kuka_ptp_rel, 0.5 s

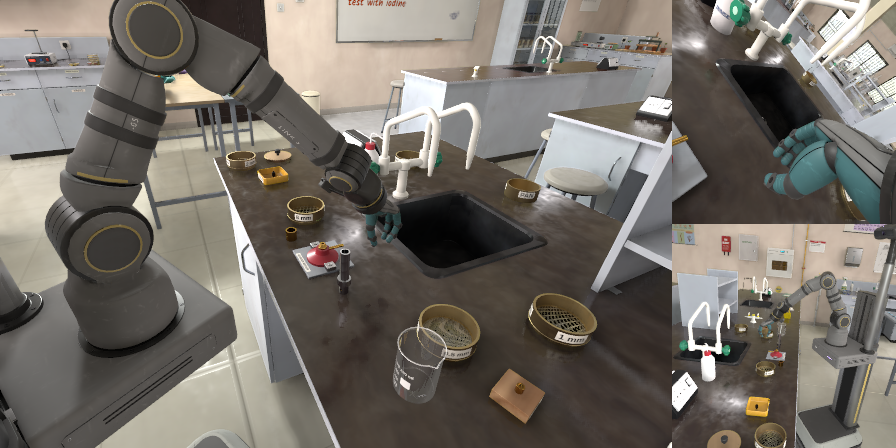R joints 6 21 -24 115 63 17 -68, 487 -186 92, 0 0 -100, 96 -26 0, 21, tips 13 22 104, 20 56 105, 5 56 105. Torso joints 569. Camera -61 -490 503, 68 52 -52, 62 -78 2

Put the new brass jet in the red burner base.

PTP_REL {A1 11.93, A2 7.61, A3 -5.32, A4 -9.07, A5 4.07, A6 8.59, A7 -5.33}
SET_torso({t1 1.0})
